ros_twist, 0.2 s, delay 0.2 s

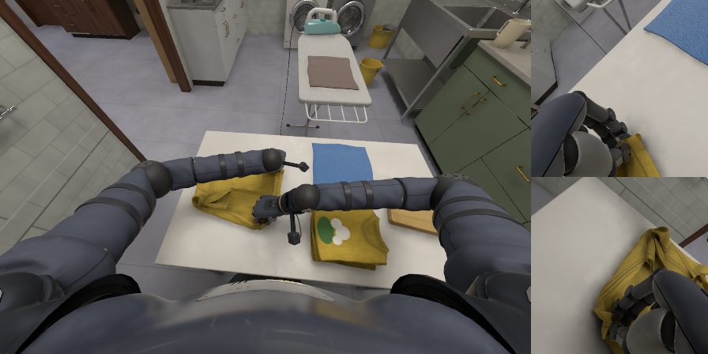R 327 3 25, 0 2 -100, 18 98 2, 0, tips 17 44 122, 21 59 126, 4 57 125, -13 52 122, -28 54 110. L 546 -55 26, 2 0 -100, -97 24 -2, 0, tips 17 -46 121, 23 -58 126, 4 -55 124, -13 -52 122, -28 -54 110. Base. Head 0 57. Camera 120 0 632, 54 0 -84, 0 -100 0

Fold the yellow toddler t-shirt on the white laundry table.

right_twist: {linear: {x: 0.010, y: 0.022, z: 0.081}, angular: {x: -0.08, y: 0.00, z: 0.00}}
right_gripper: {position: 0.000}
right_thumb: {thumb_x: 0.000, thumb_y: 0.000, thumb_z: 0.000}
right_index: {index_x: 0.000, index_y: 0.000, index_z: 0.000}
right_middle: {middle_x: 0.000, middle_y: 0.000, middle_z: 0.000}
right_ring: {ring_x: 0.000, ring_y: 0.000, ring_z: 0.000}
right_little: {little_x: 0.000, little_y: 0.000, little_z: 0.000}
left_twist: {linear: {x: 0.029, y: 0.035, z: 0.078}, angular: {x: 0.00, y: 0.02, z: -0.07}}
left_gripper: {position: 0.000}
left_thumb: {thumb_x: 0.000, thumb_y: 0.000, thumb_z: 0.000}
left_index: {index_x: 0.000, index_y: 0.000, index_z: 0.000}
left_middle: {middle_x: 0.000, middle_y: 0.000, middle_z: 0.000}
left_ring: {ring_x: 0.000, ring_y: 0.000, ring_z: 0.000}
left_little: {little_x: 0.000, little_y: 0.000, little_z: 0.000}
cmd_vel: {linear: {x: 0.000, y: 0.000}, angular: {z: 0.00}}
head: {pan: 0.00, tilt: 0.00}
